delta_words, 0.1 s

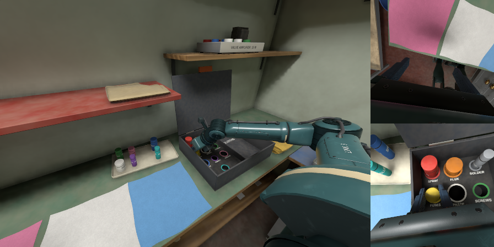R 50 434 509, -34 82 46, 80 0 59, 32. L -390 287 15, 0 100 0, 84 0 55, 110. Base. Head -33 30. Camera 497, 0 50 87, 100 0 0

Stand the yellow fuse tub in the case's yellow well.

R down 4 close 5 E500501
